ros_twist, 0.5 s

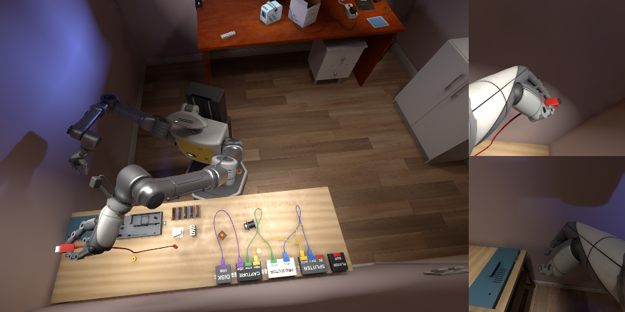R 472 -541 244, 55 15 -82, 25 -97 0, 12, tips 15 31 134, 16 71 136, 7 47 80, -11 44 71. L 723 15 737, 56 -77 -31, -80 -59 0, 6, tips 16 -36 134, 18 -67 135, 7 -49 68, -11 -47 60. Base. Camera 616 452 1335, -42 -18 -89, -33 94 -3

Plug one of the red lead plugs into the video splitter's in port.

right_twist: {linear: {x: 0.000, y: 0.000, z: 0.000}, angular: {x: 0.00, y: 0.00, z: 0.00}}
right_gripper: {position: 0.012}
right_thumb: {thumb_x: 0.000, thumb_y: 0.000, thumb_z: 0.000}
right_index: {index_x: 0.000, index_y: 0.000, index_z: 0.000}
right_middle: {middle_x: 0.000, middle_y: 0.000, middle_z: 0.000}
right_ring: {ring_x: 0.000, ring_y: 0.000, ring_z: 0.000}
left_twist: {linear: {x: 0.000, y: 0.001, z: 0.001}, angular: {x: 0.00, y: 0.00, z: 0.00}}
left_gripper: {position: 0.000}
left_thumb: {thumb_x: 0.002, thumb_y: 0.002, thumb_z: 0.000}
left_index: {index_x: 0.000, index_y: 0.000, index_z: 0.000}
left_middle: {middle_x: 0.000, middle_y: 0.000, middle_z: 0.000}
left_ring: {ring_x: 0.000, ring_y: 0.000, ring_z: 0.000}
cmd_vel: {linear: {x: 0.000, y: 0.000}, angular: {z: 0.000}}
